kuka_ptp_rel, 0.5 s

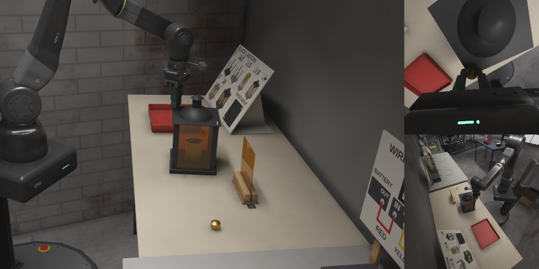R joints -50 32 84 0 64 -133, 428 330 197, 0 0 -100, 5 -100 0, 25. Torso joints 430. Base. Camera 1028 -965 738, -33 85 -42, 92 39 8

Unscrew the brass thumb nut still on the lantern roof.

PTP_REL {A1 0.16, A2 0.25, A3 -0.27, A4 0.12, A5 0.28, A6 -31.25}
GRIP(40.2)
